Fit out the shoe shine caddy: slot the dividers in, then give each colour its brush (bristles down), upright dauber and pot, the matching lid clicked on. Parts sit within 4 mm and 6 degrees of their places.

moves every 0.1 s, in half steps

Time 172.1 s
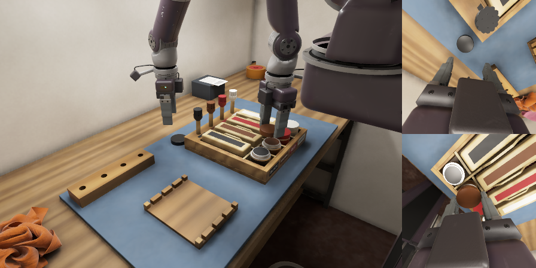C530 R548591410500600500459500591054e543464409 L475593435500600500494500400071e503485397

R523514501500520500500
R511512499501516498500
R504510499501512498500
R502506501500510500500
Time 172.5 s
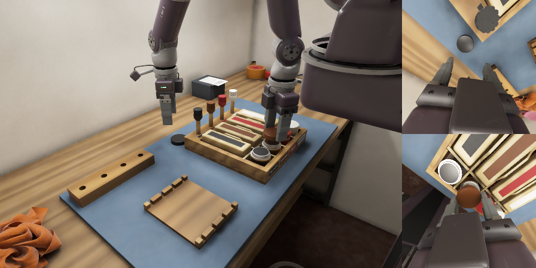C530 R551594410501600500472500596054e542468410 L475593435500600500494500400071e503485397

R500502500499508502500
R501502498
R503500499
hold
hold
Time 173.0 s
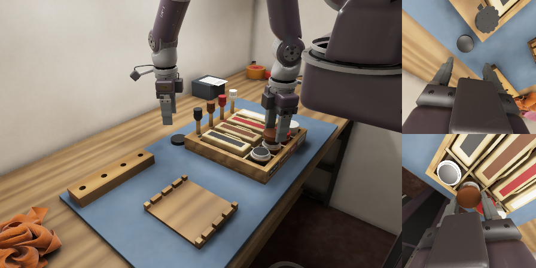C530 R551595410500600500474500597054e542468410 L475593435500600500494500400071e503485397

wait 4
R502500501
hold
hold
hold
R504510501
R505522504
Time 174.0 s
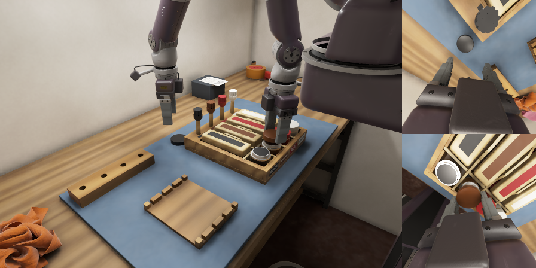C530 R552597410500600500474500597054e542469410 L475593435500600500494500400071e503485397

R503524503
R502518501
R503514499
R503512499
